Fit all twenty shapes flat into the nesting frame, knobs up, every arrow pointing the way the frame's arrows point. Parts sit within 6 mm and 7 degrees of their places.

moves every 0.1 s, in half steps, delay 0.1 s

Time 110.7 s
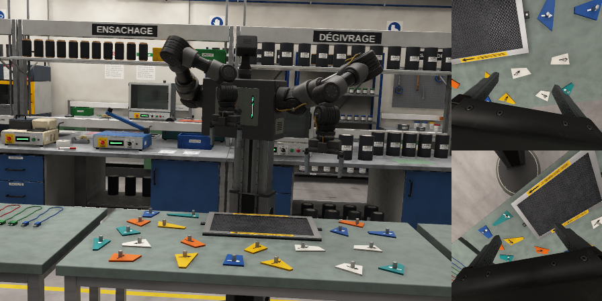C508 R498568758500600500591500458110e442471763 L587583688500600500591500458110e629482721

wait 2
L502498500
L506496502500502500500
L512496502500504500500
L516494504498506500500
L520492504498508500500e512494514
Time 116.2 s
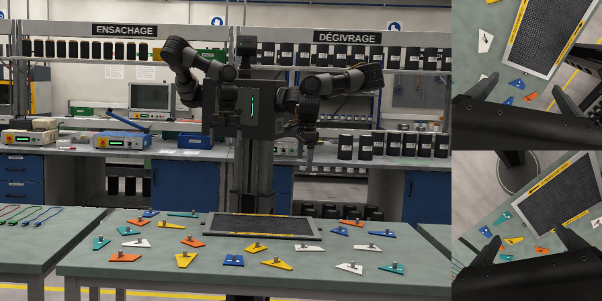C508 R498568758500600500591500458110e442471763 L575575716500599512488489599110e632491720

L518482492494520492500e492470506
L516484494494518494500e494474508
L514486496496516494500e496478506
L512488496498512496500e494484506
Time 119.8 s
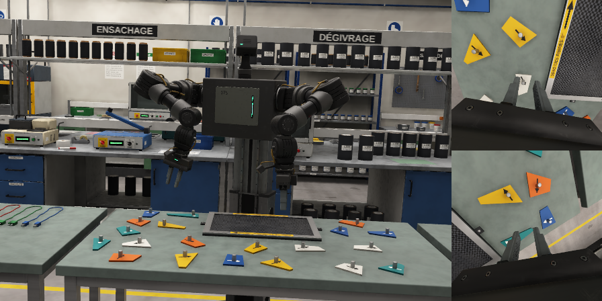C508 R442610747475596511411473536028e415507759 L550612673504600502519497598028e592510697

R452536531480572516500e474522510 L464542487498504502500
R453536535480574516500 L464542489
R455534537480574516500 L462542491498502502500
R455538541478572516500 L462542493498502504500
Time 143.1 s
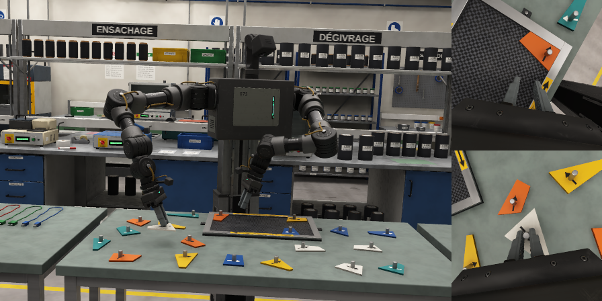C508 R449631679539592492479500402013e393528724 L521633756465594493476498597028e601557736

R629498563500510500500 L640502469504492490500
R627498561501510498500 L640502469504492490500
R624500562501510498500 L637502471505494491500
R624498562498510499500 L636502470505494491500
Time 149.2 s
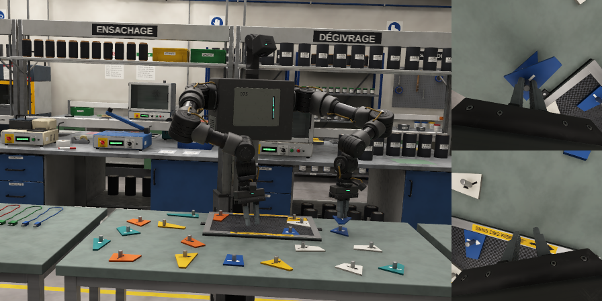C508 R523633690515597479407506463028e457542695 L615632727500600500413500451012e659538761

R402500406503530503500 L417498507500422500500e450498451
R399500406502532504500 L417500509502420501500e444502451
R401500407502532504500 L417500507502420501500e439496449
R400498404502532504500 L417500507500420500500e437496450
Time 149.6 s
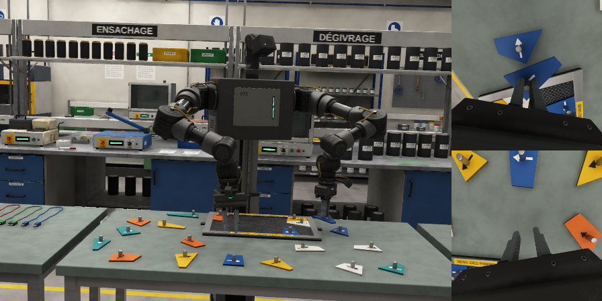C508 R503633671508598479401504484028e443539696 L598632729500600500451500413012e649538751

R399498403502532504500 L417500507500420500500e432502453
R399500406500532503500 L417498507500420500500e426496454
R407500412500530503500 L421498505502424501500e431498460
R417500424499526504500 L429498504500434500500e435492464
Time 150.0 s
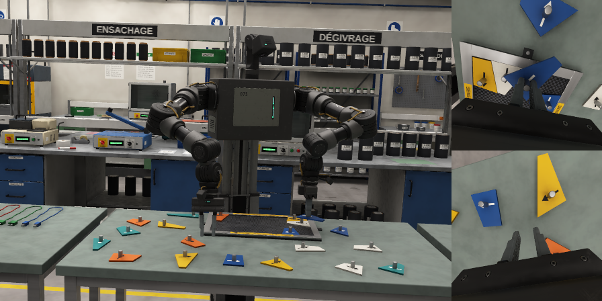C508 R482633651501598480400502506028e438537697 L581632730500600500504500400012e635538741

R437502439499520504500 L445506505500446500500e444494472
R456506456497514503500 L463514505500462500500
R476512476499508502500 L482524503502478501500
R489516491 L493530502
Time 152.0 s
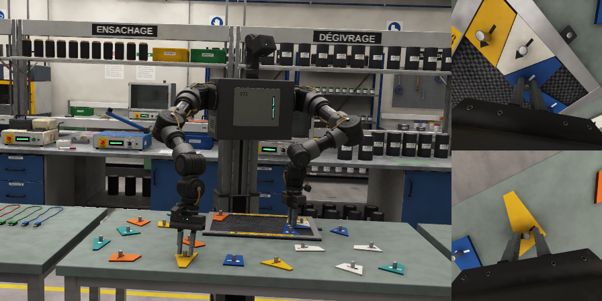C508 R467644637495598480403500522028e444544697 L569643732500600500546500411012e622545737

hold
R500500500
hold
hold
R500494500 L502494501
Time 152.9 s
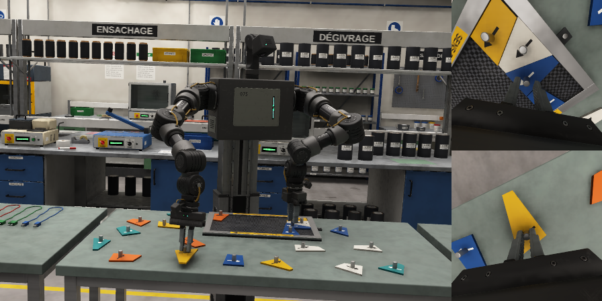C508 R467639637496598480402500522013e442541697 L569638732500600500546500411027e623542736

R521468540500460500500 L517490480504498495500e495480493
R529488552500446500500 L524496470504498493500
R535500563500434500500 L530498465505498491500
R537500570501426498500 L536498465505496491500
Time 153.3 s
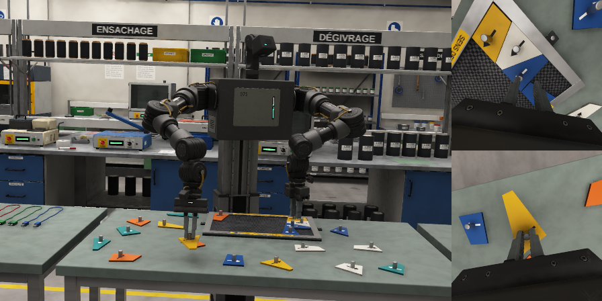C508 R471631644500598479400500497013e433535698 L572634728503600502546500411027e623537735

R540500575501422498500 L539500468507496492500
R540500575503422500500e478484507 L544500472506496490500
R540500575502422501500e486484504 L548500476506496490500
R540498575500422500500e494488500 L550498480506496490500
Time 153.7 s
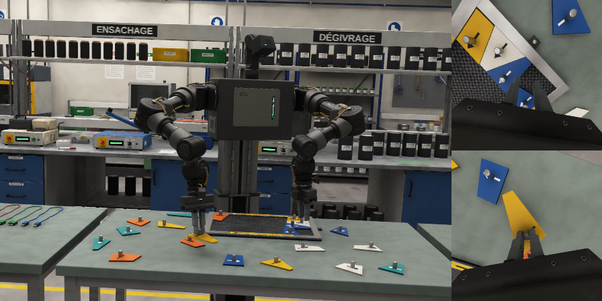C508 R479632659511598482415500447013e427533700 L579634721509599506549501413027e623535735

R540500575500422500500 L553498485506496490500e498482496
R539498574501422498500 L555498492505496488500e497472495
R540500575501420498500 L555498501505496488500e503476497
R537500576500422500500 L554498508506496490500
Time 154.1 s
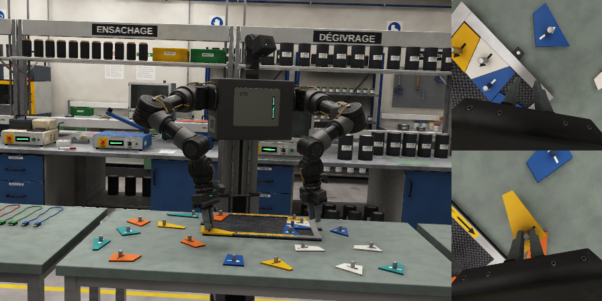C508 R487631674518598491456500410013e426531700 L590633718516598511551501414027e622531734

R539500574500422500500 L553500512506496490500
R539498574500422500500 L553498515506496490500
R540500575502422501500 L552500519506498490500
R539498574502424501500 L552498522506498490500
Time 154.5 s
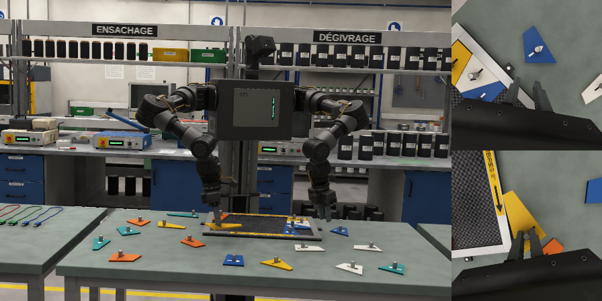C508 R495632689521598502510500400013e430530699 L601633720522596516554501416027e625530735

R539498574500424500500e556490482 L548498524506496490500
R537500576501422498500 L548498524505496488500
R534500567500430500500 L544500523504498490500
R528502556500442500500 L537502522505498491500
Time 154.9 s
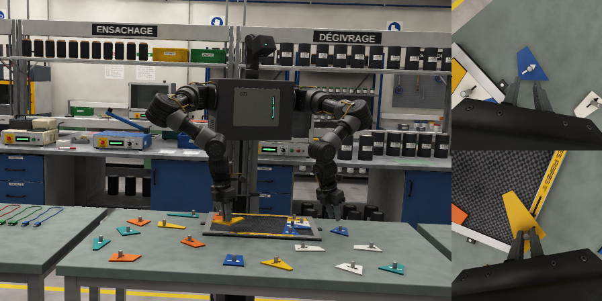C508 R503632704517598512560500420013e441529695 L611633724529593520556501417027e628529736

R521508540500458500500 L526504515
R512520526502472501500 L516510509503498497500
R505528512503486500500 L507516504
R502530504 L502518501
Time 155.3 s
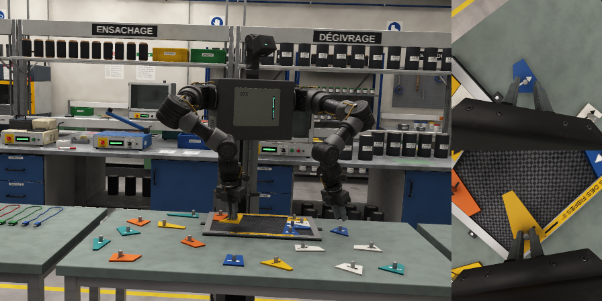C508 R508633713511598517583500444013e450530693 L617634727533592523557500418027e631531738

R500522500498500499500 L499514502
R500514500 L499508502
hold
hold
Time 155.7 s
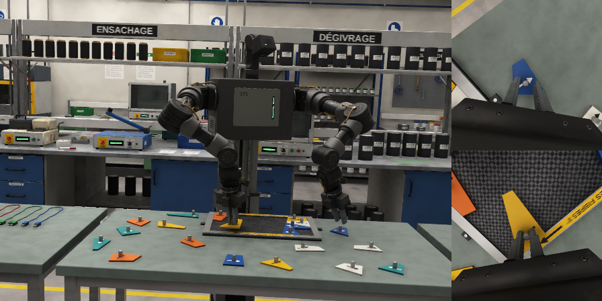C508 R508638713511598517584500446013e451534694 L617637728533592523557501418027e630533738

hold
R500508503 L500516500500500497500
R500516503 L500534500
R500520500 L500538500
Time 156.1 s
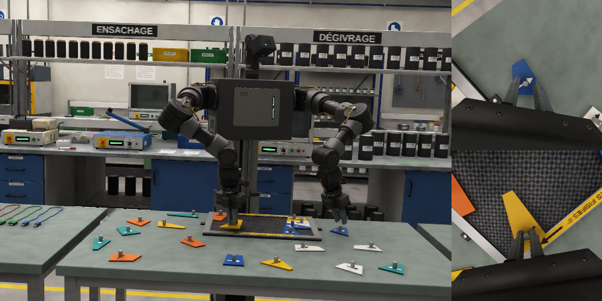C508 R508639714512598517584500445013e451535694 L617638728533591523557500418027e629534738

R500516494502500501515 L498530499500500500472e490516499
R498510496 L500516500e493506499
R498504499500500500500
R500500500
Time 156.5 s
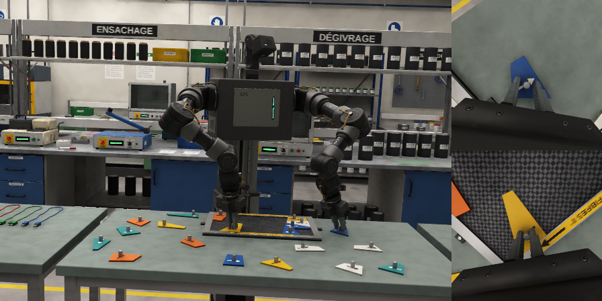C508 R508643713511598518584501445014e452537694 L617644728534591523557500418027e627538737

L499500502
hold
R500494500 L500496500
R500468500 L500468500
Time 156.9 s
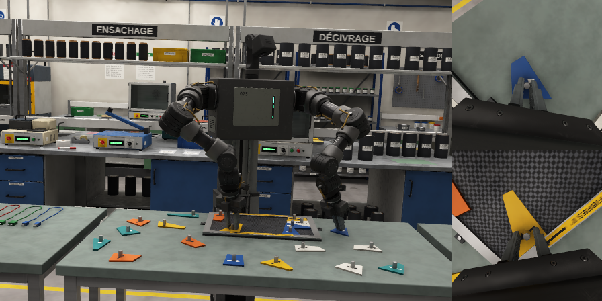C508 R508643713511598517584500445028e452537694 L617644728534591523557500418012e627538737

R498442499 L498440499500502500500
R487446497500504500500 L488432495500510500500
R471470490500508503500 L475446492500522500500e482448484
R445492481499514504500 L455470482500538500500e447454472
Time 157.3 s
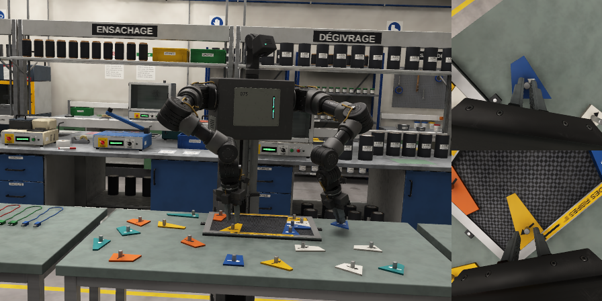C508 R507634713511598517583500445028e449531694 L617635727534591522555500416012e629531737

R423498469500520506500 L439488473500554500500e433470470
R406502465500524506500e420484518 L421498465500566500500e419488471
R399502464499526507500 L411500465500574500500e416494474
R396498461496528507500 L404498464500578500500e411492477
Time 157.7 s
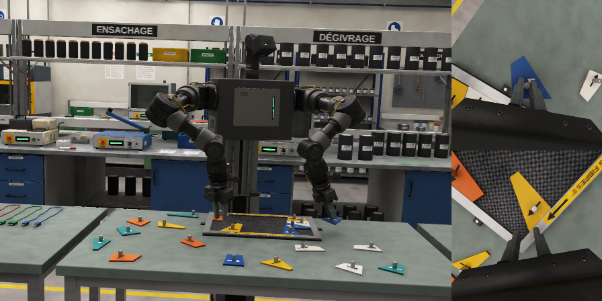C508 R493633708510598516576503435028e437528696 L605632723540591509523500403012e617525732

R396500461496528507500 L403500468500578500500e414498483
R397500460498528506500e417496539 L399498470500576500500e423506488
R396502461499528507500e419506543 L395500471500576500500e430502492
R394502460499528507500 L389500474500576500500e433502494
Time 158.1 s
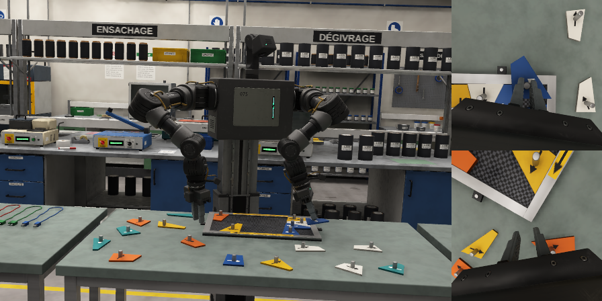C508 R472633700508599512561505421028e420526703 L586631716539591488470500405012e600524728

R396500461496528507500 L388500479499576502500e440506498
R396498461496528507500 L386500485499576502500e456520501
R396500461496528507500 L383500488500578500500e472530502
R397500460496528505500 L380500491500578500500e472534505
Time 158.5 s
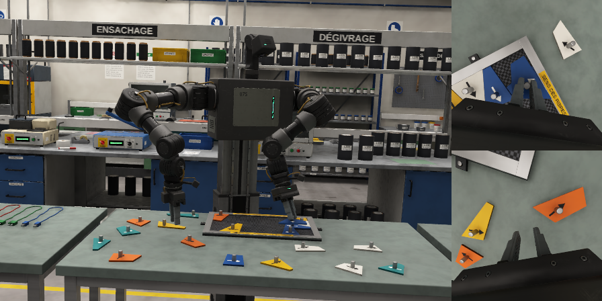C508 R451633692506599509544506411028e407525711 L563631711527591470425500433012e588526728

R397500460496528505500 L381500493500578500500e478532504
R394500460496528505500 L378500499500576500500e482536505
R396500461498528506500 L376500505502576501500e491546508
R396500461496528505500 L376500511500578503500e494550510
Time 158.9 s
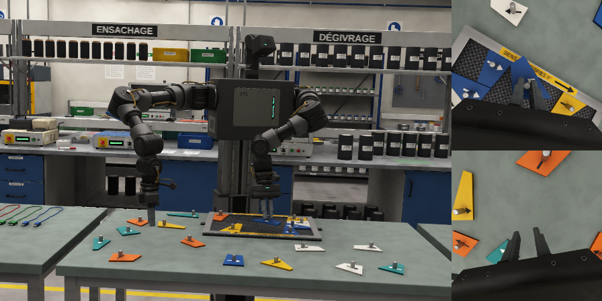C508 R430634684504600506526505404028e399524718 L539631710508591460402501481012e582533729

R397500460495528506500 L378500515499578502500e491548511
R397500460495528506500 L381500520499578502500e484544512
R398500461496528505500 L383500524500578500500e475538513
R407500466496524505500 L397500526500570500500e477530511
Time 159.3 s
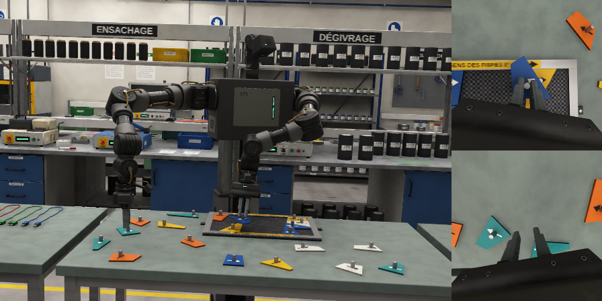C508 R408633676502600503506503400028e396525721 L514631713486591462406501535012e579543731

R419502471496522505500 L411502525502560501500e474526512
R442506478497516503500 L436510521500542503500e484530512
R465510485499510502500 L461520514499528502500e487528512
R485514492499504502500 L482528508499516502500e494526510
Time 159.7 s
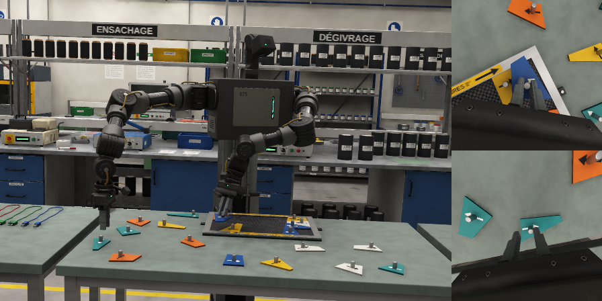C508 R392634671500600501491501400028e397527720 L495632718472592471428500570012e574548734

R495516496 L495530503e501530511
R500514500 L502524501500500500500e506532511
R502508501 L502514501e505526510
Le503514505
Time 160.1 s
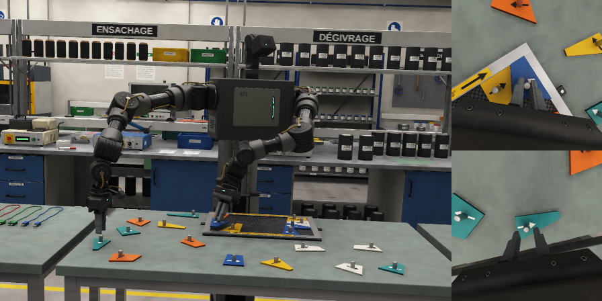C508 R389637669500600500489500401028e399530719 L493638719470591473433500574012e573554736

hold
hold
hold
hold
R500508500 L502504504
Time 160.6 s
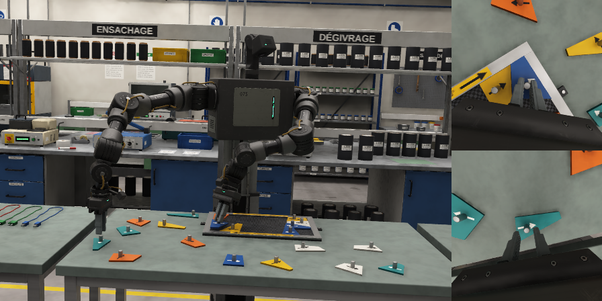C508 R390638669500600500489500401028e399530719 L493638719470591472433500574012e573556737

R500518500 L503510508
R500524500 L503514508500502500500
R503524500 L503514503
R500518500 L500510497
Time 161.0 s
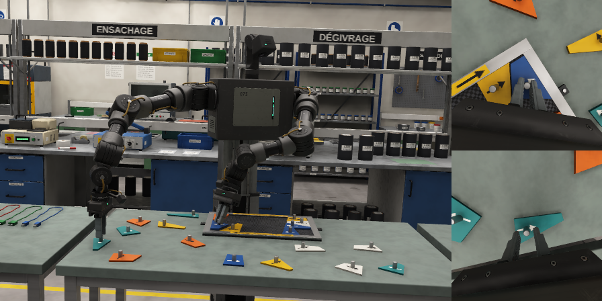C508 R390641669500600500489500401028e400532718 L493640720470591473434500575012e574557737

R500514500 L498506493
R500512500 L495502493
R502514501500500500472 L497504495500500500515
hold
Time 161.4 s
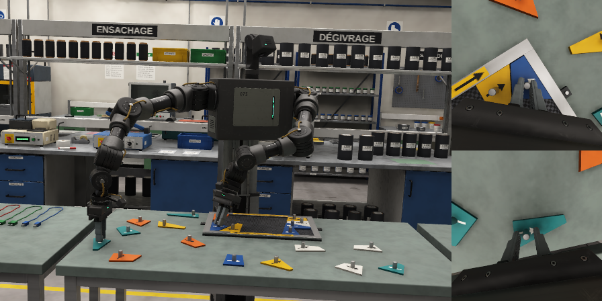C508 R390645669500600500489500401028e401535717 L493642719470591473434500575012e573558737

hold
hold
hold
hold
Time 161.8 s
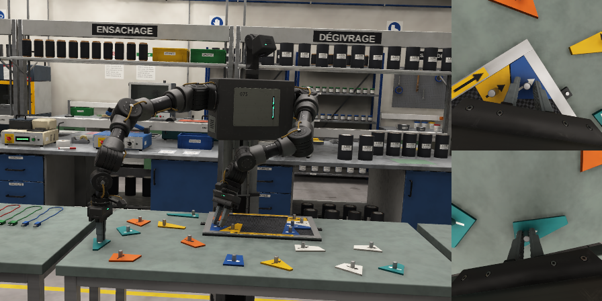C508 R390645669500600500489500401012e402536717 L493642719470591473434500575027e573558738

R500494500 L503494500
R500468500 L503468500
R502440501 L503442500500498500500
R517432507498504499500 L513446498502494501500
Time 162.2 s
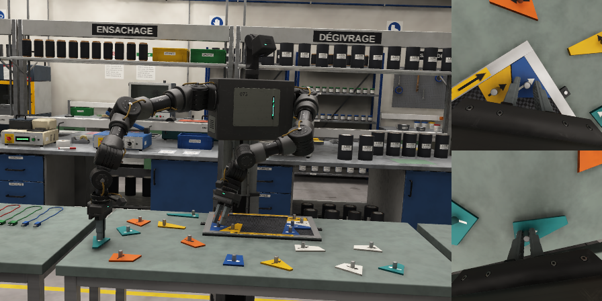C508 R390642669500600500489500401012e401534717 L493638719470591473434500575027e573557737

R537444519500510500500 L531472492504490501500
R566466531500518500500 L556494485508482499500
R592486538500524500500 L576498477510474501500
R611498547500528500500 L596502473511468499500
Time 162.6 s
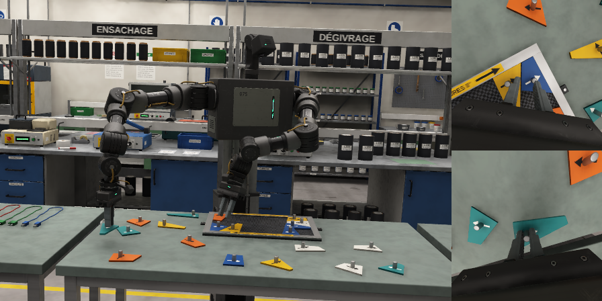C508 R399632674500600500480500402012e394526722 L500633717472592474427497568027e578553735

R621500553501530498500 L603502471513466501500
R627500559501532498500 L607502469514464499500
R627500559501532498500 L606500471513462498500
R627500559501532498500e529506470 L607500469510462498500
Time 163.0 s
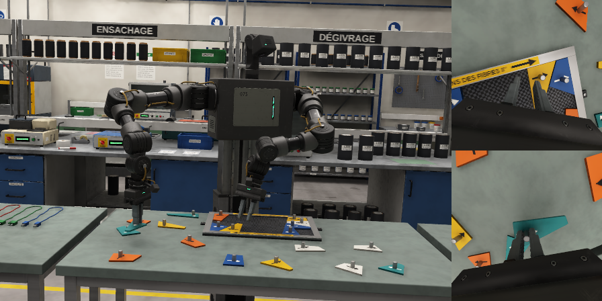C508 R423632684500600500460500408012e393526724 L521633710478595476413492548027e593553734

R627500556500534500500e541506459 L606500471510462498500
R627498556500534500500e552512453 L609502470510462498500
R624498556500532500500e561516449 L606500471510462498500
R625500557501532498500 L607502469510462498500
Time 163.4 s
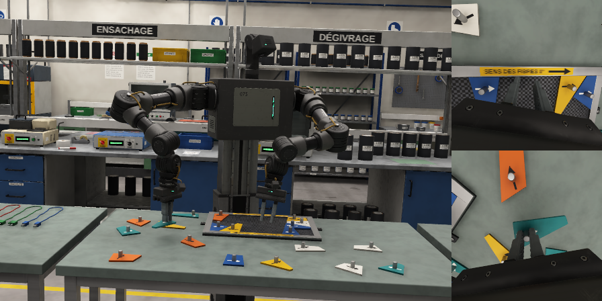C508 R448632695500600500440499420012e401528716 L542633704486596478403491523027e607552735

R627500559501534498500 L607500469507462498500
R627500556501534498500 L607500469505462497500
R625500554500534500500 L606500471505462497500
R628500557500534500500e633524446 L607500469505462497500
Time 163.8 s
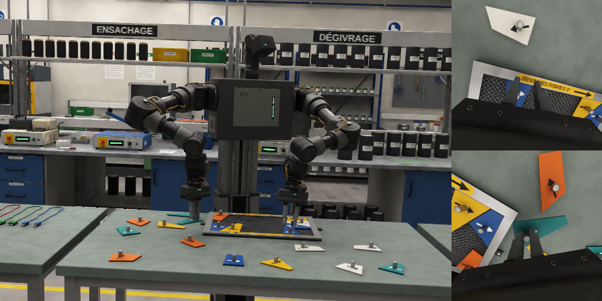C508 R474632706500600500424500435012e418533705 L564633698493598480400492495027e619550738

R625498557500532500500e640522456 L606500471505462497500
R623498557502532501500e645520465 L606500471504462495500
R624500559501534498500e654510476 L606500471504462495500
R624500556500534500500e662498486 L603500471503462497500
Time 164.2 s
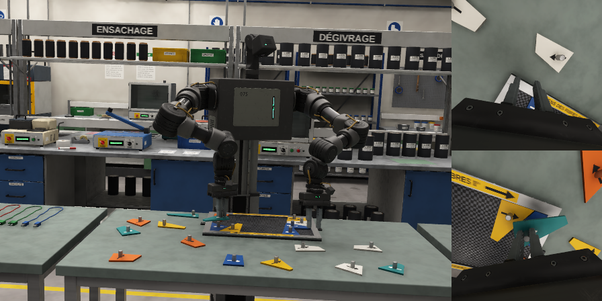C508 R499632717500600500411500454012e445538695 L585634691500598483405495469027e628548741

R627498556500534500500e660500500 L606498468501460496500
R625498557500534500500e657502516 L606500471500460494500
R625498557500534500500e649494525 L606500471500462494500
R625500557500532500500e642496535 L606500471500462494500
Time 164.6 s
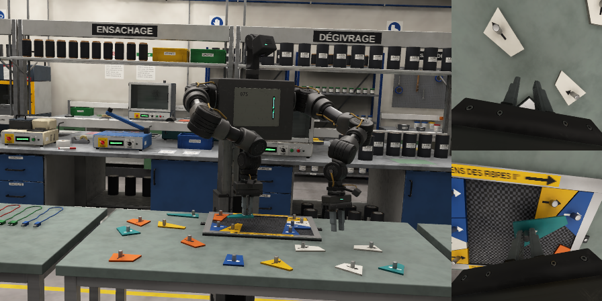C508 R525632729500600500403500476012e477538694 L606634685507599485417498444027e633546743

R622498555500532500500e629502544 L604498469500462494500
R612498551501530498500e609510548 L595498474498466496500
R595500544500526497500 L581498478497470495500
R569510531498518499500 L560504483498478496500
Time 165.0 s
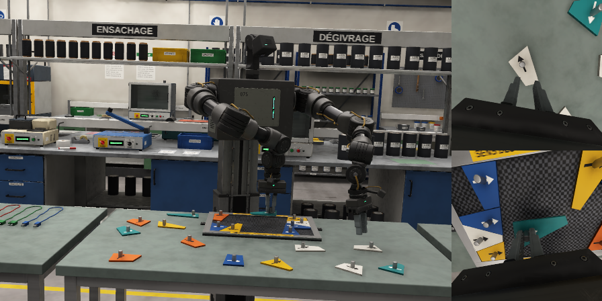C508 R549632739500600501400500497012e504538703 L627634679514598487434499425027e633545742

R545520521500512500500 L537510488498486496500
R520528510 L515516495
R506530502 L503518497
R498522499 L498512499500500500500
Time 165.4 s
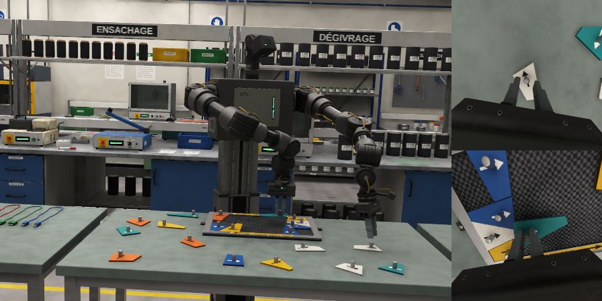C508 R557636743500600501400499505012e514542709 L634636677517598488440500420027e631545741

R498514499 L500508500
hold
hold
hold
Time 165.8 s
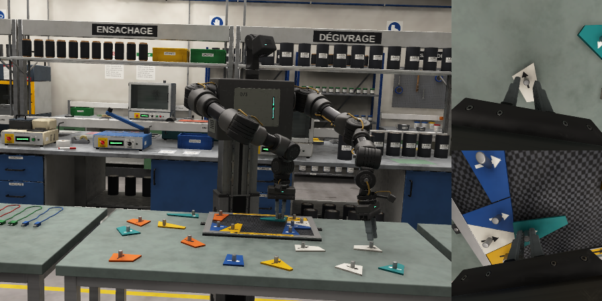C508 R557639743500600501400500505012e513545709 L634638677517598488441500420027e630547741

hold
R496506502498500499500 L497510500
R493512502 L497522500
R493516502 L499528502
R498516499 L500526500
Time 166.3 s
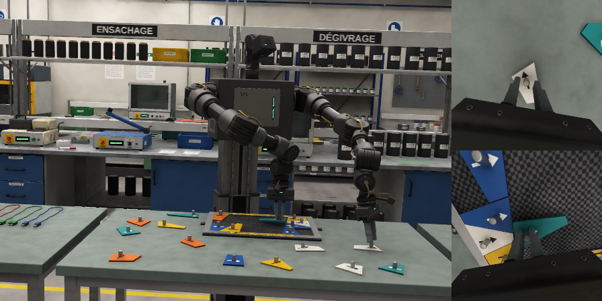C508 R556641743500600500400500505012e513546709 L633640677517598488441500420027e629548741

R504512498 L500522500
R507510498500500500516 L500518500498500499472
R506504500
L499504502500500500500
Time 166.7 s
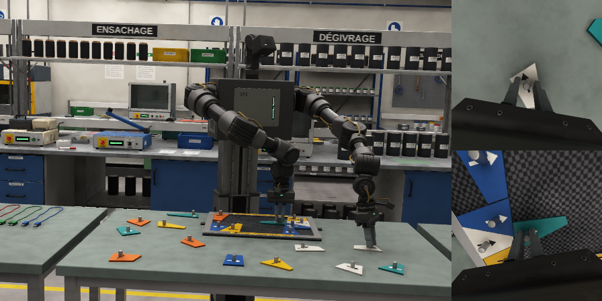C508 R557643742500600500400500505012e513547710 L633645677517598487441500420027e626550741

hold
hold
hold
R500496500 L500494500
